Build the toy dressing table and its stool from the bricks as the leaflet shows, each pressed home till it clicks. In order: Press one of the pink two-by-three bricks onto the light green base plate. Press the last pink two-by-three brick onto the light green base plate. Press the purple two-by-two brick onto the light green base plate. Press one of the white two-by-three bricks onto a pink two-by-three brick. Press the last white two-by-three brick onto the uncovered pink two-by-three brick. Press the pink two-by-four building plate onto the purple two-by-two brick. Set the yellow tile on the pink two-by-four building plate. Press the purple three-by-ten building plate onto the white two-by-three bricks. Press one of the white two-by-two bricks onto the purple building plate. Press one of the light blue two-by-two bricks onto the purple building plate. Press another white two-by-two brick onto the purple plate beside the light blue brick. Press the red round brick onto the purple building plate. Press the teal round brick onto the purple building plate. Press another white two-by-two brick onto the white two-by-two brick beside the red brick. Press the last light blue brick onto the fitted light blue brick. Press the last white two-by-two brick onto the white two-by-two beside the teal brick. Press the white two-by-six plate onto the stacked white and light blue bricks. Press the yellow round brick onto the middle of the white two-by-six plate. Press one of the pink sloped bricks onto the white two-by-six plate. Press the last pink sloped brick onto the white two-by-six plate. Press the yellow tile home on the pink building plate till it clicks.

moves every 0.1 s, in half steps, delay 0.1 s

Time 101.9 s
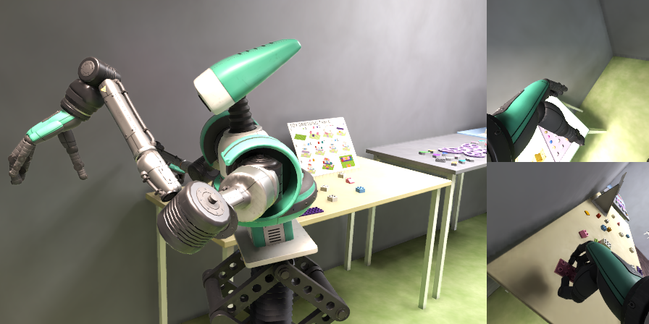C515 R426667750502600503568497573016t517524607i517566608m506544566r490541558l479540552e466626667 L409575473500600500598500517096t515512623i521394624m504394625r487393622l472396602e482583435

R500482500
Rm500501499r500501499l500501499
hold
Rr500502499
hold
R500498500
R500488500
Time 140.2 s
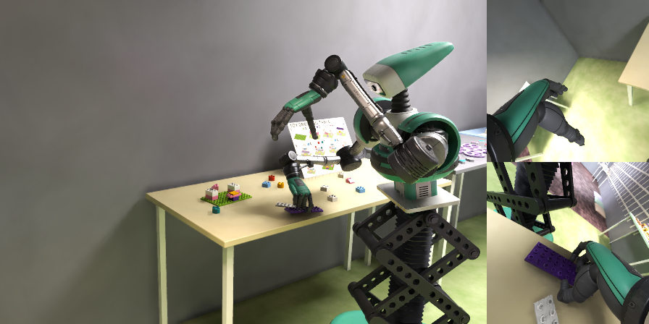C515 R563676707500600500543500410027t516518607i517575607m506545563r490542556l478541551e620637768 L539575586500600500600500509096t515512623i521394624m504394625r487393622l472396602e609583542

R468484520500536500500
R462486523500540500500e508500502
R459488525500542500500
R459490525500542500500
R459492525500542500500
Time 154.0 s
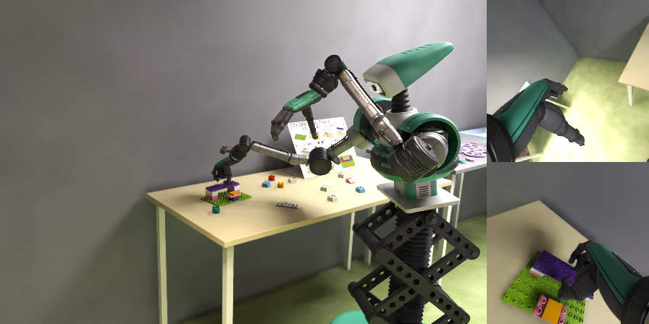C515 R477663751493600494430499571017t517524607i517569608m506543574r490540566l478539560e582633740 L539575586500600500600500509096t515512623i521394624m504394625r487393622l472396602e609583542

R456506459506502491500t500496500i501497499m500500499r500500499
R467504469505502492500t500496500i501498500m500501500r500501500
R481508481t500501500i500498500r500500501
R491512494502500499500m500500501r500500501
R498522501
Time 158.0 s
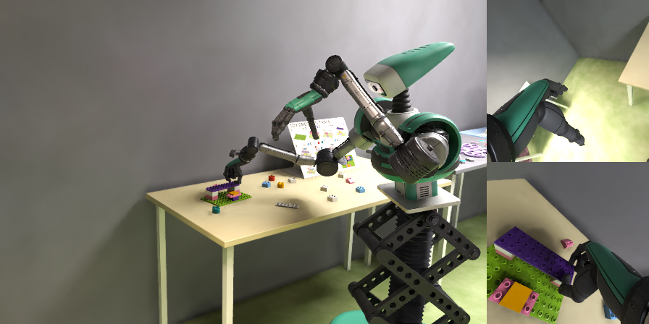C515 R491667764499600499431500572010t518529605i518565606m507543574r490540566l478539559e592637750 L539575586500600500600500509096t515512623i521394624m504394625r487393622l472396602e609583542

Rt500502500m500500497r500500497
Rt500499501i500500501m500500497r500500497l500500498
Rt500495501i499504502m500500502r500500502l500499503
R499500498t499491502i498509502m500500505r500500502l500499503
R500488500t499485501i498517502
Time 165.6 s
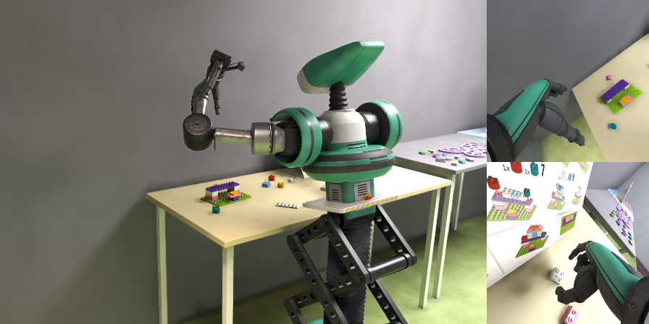C515 R629665844500600500557500582044t515506620i514588621m507543574r491540566l479539560e643633744 L469575707500600499557500418096t515512623i521394624m504394625r487393622l472396602e465583624

hold
hold
hold
R500520500t500504494i501495492
R497538499t500505492
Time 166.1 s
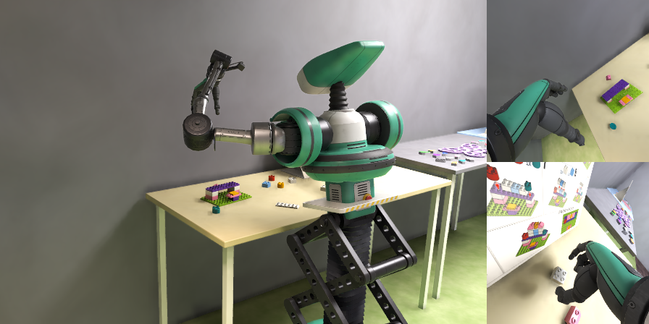C515 R629667844500600500558500582044t515506620i514588621m507543574r491540566l479539560e643634744 L469575707500600499557500418096t515512623i521394624m504394625r487393622l472396602e465583624

R496550498t499505492i500496492
R497546499t500504493i500496493
R500538500t501505494i501495494
R500526500i501495496
R500514500t501504498i501496499
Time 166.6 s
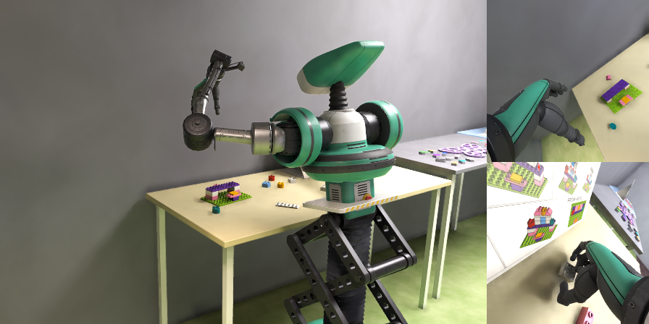C515 R629677844500600500558500582030t516515608i516578608m507543574r491540566l479539560e641636742 L469575707500600499557500418096t515512623i521394624m504394625r487393622l472396602e465583624

R500508500t501504499i501495500
Rt500505499i500495500
Rt500504499i500495500
Rt500503500i500495500
Ri501495500
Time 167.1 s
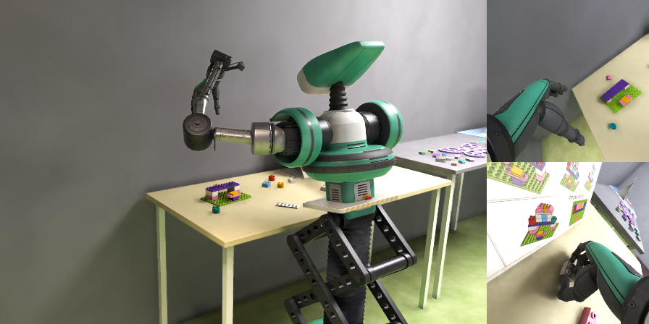C515 R628678844500600500558500582020t516522606i517570608m507543574r491540566l479539560e641636742 L469575707500600499557500418096t515512623i521394624m504394625r487393622l472396602e465583624

Rt501502500i501495500
Rt501503500i500501500
Rt500499500i500499500
Rt500504499i501495498m500500499r499501499l500500499
Rt500508497i502489496m500500497r500500497l500500497
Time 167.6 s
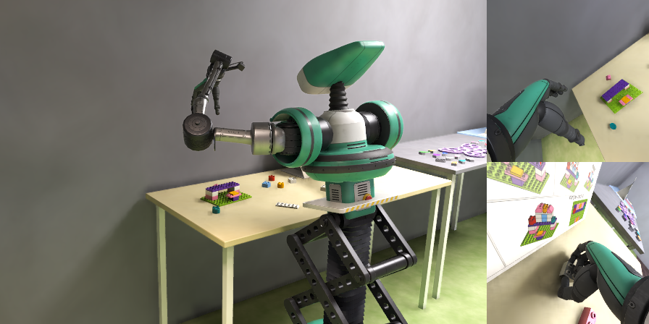C515 R628678844500600500558500582018t517523607i517568608m507543574r491540566l479539560e641636742 L469575707500600499557500418096t515512623i521394624m504394625r487393622l472396602e465583624

R500498500t501512496i502488495r500500497l501500497
R498486501m500500497r500500497
R487474494502496499500t501513495i502487494m500500497r500500497l501501498
R467466480502490499500m500500497r500500497l501500498
R442470463500484500500i502486494m500500497r500500497l500500498
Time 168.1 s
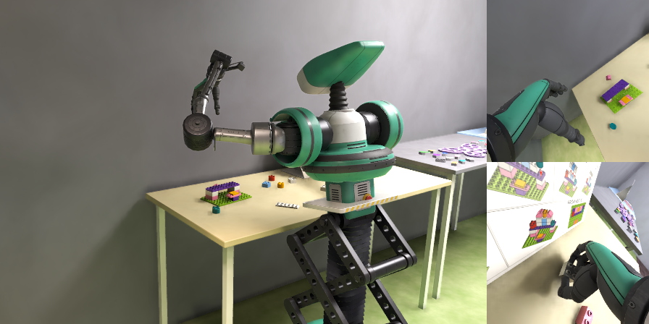C515 R628676843500600500557500582016t517525607i518567608m507543570r490540562l479539556e642636742 L469575707500600499557500418096t515512623i521394624m504394625r487393622l472396602e465583624

R419474451498478501500m500500497r500500497l500500498
R403482444498474501500e498518482
R398488440500474500500t500512495m500500497r500501498l500501498
R398492440500474500500
R397492439498474501500
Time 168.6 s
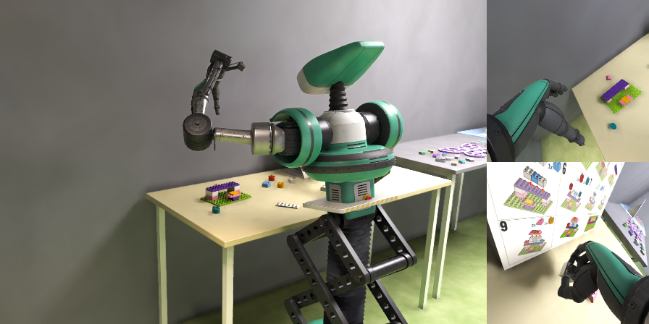C515 R605669830500600501539499592015t517525607i517567608m507544565r491540558l479540553e642641737 L469575707500600499557499418096t515512623i521394624m504394625r487393622l472396602e465583625

R397492439498474501500m500501498r499501499l500501499
R400492439500476500500
R398490440500476500500
R398490440498474501500i503486493m500501500r500502499
R398490440498474501500e466500502
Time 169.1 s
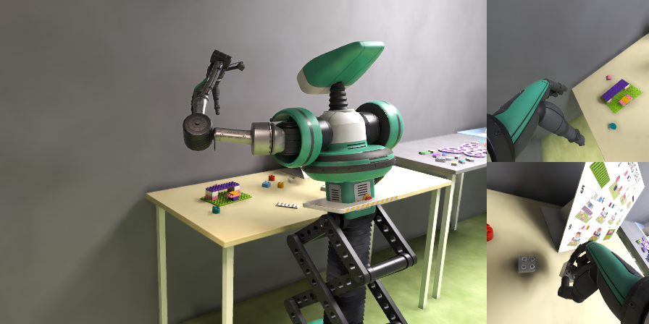C515 R580666814500600501518499598016t517525607i517567608m507545563r490541557l478541551e635645733 L469575707500600499557500418096t515512623i521394624m504394625r487393622l472396602e465583625

R400492439500474500500
R398492440500474500500
R398492440500474500500
R398492440498474501500
R400492439498476501500
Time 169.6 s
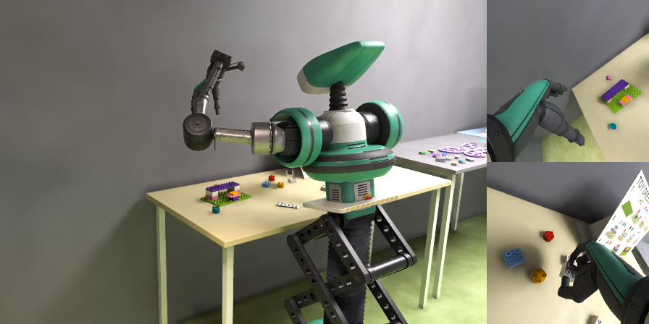C515 R554663799500600501495499600016t517525607i518567608m507545563r490543556l478541551e625646732 L469575707500600499557500418096t515512623i521394624m504394625r487393622l472396602e465583624

R400492439500476500500
R398490440500474500500e451482511
R398488440500474500500e456472524
R398490440498474501500e460462534
R397492439499474503500e455456534
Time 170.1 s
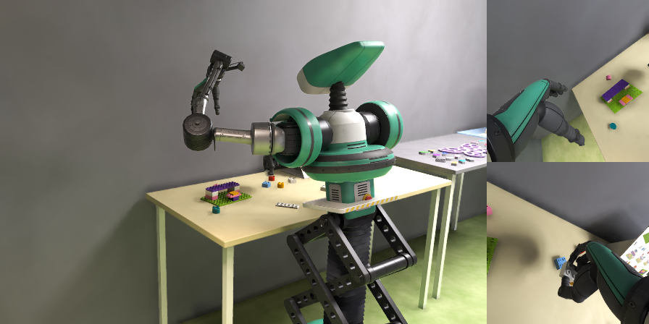C515 R528661783501600501473500596016t517525607i518567608m507545563r490543556l478541551e613643733 L469575707500600499557500418096t515512623i521394624m504394625r487393622l472396602e465583625

R400490439499474503500e447460521
R400490439500476500500e434468500
R400490439500476500500e426470487
R398492440498474501500e426468482
R397490439499474503500e430458489
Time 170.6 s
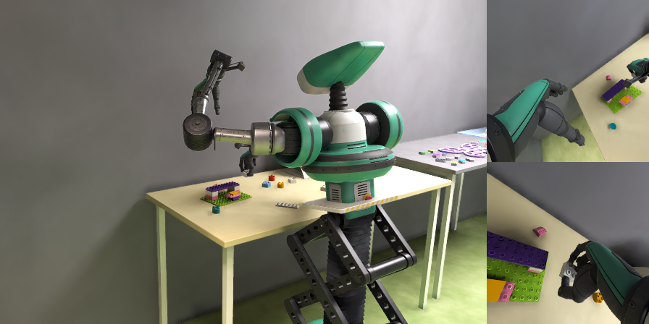C515 R503658767501600501453500588016t517525607i518567608m507545563r490543556l478541551e598635735 L469575707500600499557500418096t515512623i521394624m504394625r487393622l472396602e465583625

R399492438499474503500e433442498
R397492439501474502500e435426505
R405498443500476500500e436424499
R419506451498480501500e443432490
R441514465499484503500e460450489
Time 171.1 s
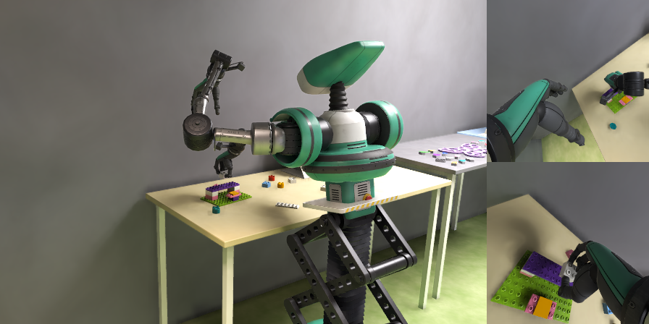C515 R478656752501600501435500576016t517525607i518567608m507545563r490543556l478541551e581621733 L469575707500600499557500418096t515512623i521394624m504394625r487393622l472396602e465583624

R468524482e479468496
R489528493499496503500e493484504
R498520501e500490507
R499508503e501490506
Re500492504
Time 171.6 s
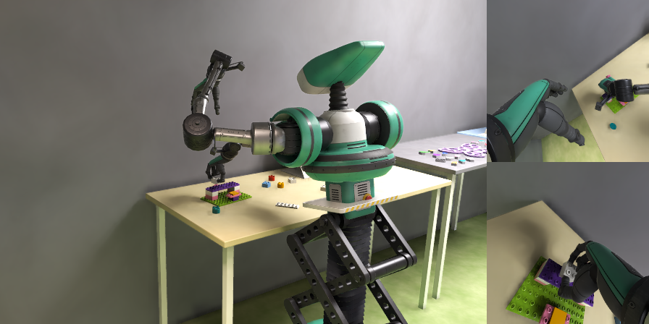C515 R472661749500600501430500572016t517525607i518567608m507545563r490543556l478541551e575614731 L469575707500600499557500418096t515512623i521394624m504394625r487393622l472396602e465583624

hold
hold
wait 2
R500510500500504500500
R500516500502506499500e493490500
R497518499502506499500e493488500
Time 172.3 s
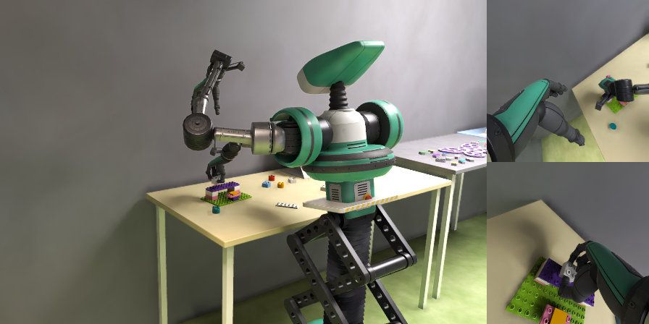C515 R472662749500600500432500573016t517525607i518567608m507545563r490543556l478541551e575613731 L469575707500600499557500418096t515512623i521394624m504394625r487393622l472396602e465583624

R498514501e495486503
R500514500e498490504
R500512500e499488505
R500510500e500490507
R501506502e501488509
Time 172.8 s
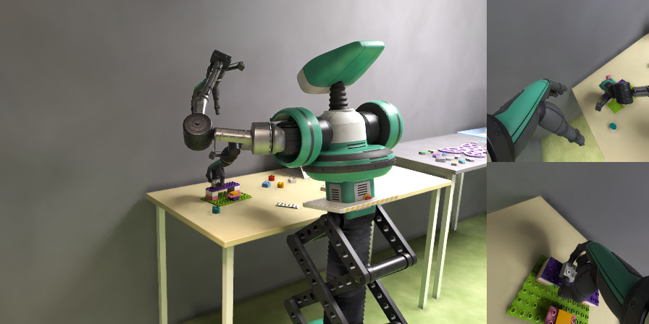C515 R472665749500600501433499574016t517525607i518567608m507545563r490543556l478541551e574612731 L469575707500600499557500418096t515512623i521394624m504394625r487393622l472396602e465583624

R499506503e499488505
R498504501e497486502
R497504499e497486502
R498506497e498486504
R501506497e501486509
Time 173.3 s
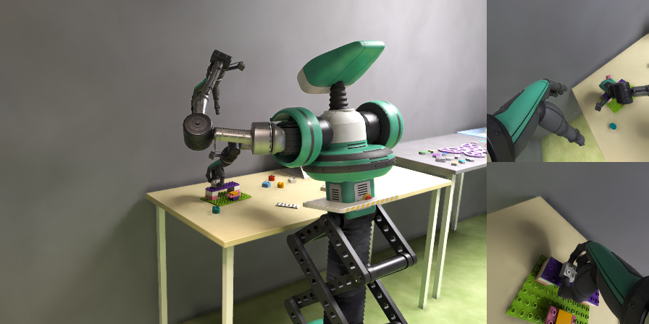C515 R472665749500600501433499574016t517525607i518567608m507545563r490543556l478541551e574609732 L469575707500600499557500418096t515512623i521394624m504394625r487393622l472396602e465583624

R503506498e502488511
Re501488509
R501510502
R500516500
R500524500
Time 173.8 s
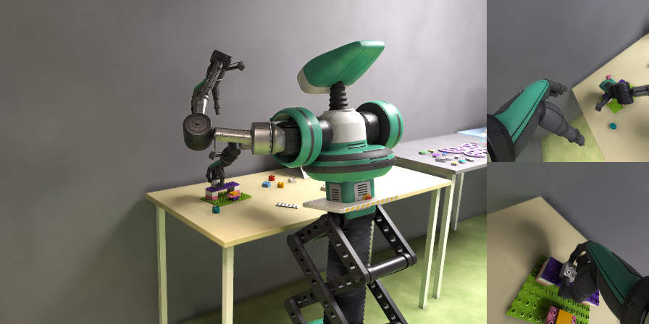C515 R472665749500600501433499574016t517525607i518567608m507545563r490543556l478541551e574607733 L469575707500600500557500418096t515512623i521394624m504394625r487393622l472396602e465583624

R501530502
R501532502
R501532502
hold
R499518503
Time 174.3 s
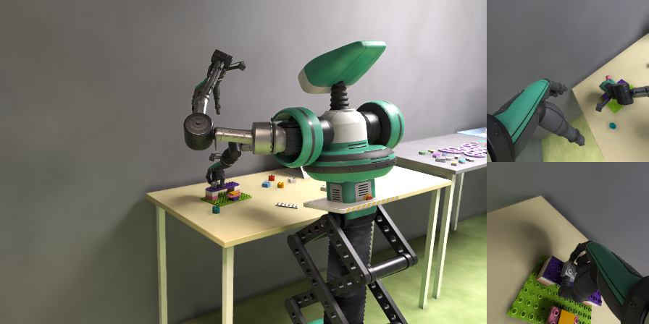C515 R472667749499600502433498574016t517525605i518568607m507545563r490543556l478541551e573608732 L469575707500600500557500418096t515512623i521394624m504394625r487393622l472396602e465583624

R499508503
R501506502
hold
hold
hold
hold
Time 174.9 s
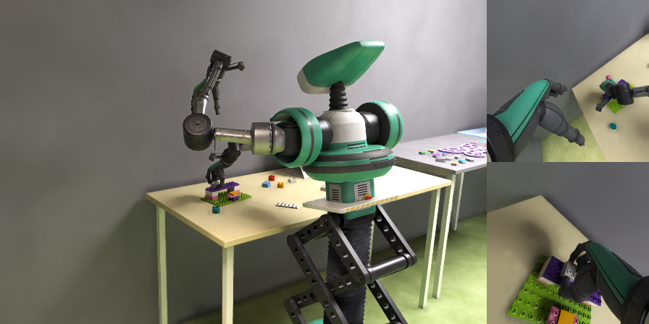C515 R472666749500600501433499574016t517525606i518567608m507545563r490543556l478541551e574608733 L469575707500600499557500418096t515512623i521394624m504394625r487393622l472396602e465583624

Rt500506498i500492497
R499506503t500500499i500499500
R501504502t500499500i500501500
R501500502t500498500i501502500
R501492502t500497500i500503500
R499482503t500497500i500503500
R503462505t499492501i499508500m500499504r500499504l500499502e504472518
R508448514500496500500t498488509i498513508m500498507l501498505
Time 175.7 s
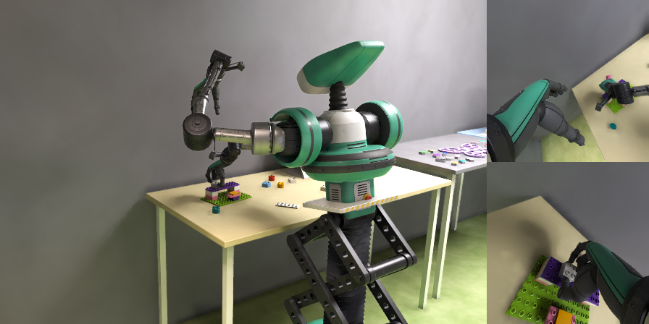C515 R472665749500600501433499574021t517522606i518571608m507545563r490543556l478541551e574608733 L469575707500600499557500418096t515512623i521394624m504394625r487393622l472396602e465583624

R524454546500492500500t498486514i497512513m500498507r500497504
R542470580498490501500i498507510m500500506r500499505l500499502
R553488601497488499500t498495506i499504506m500500505r500499505l500500502
R556498604500486500500t500499501i500502502r500500504
R562508598500486500500t500500501e562494549
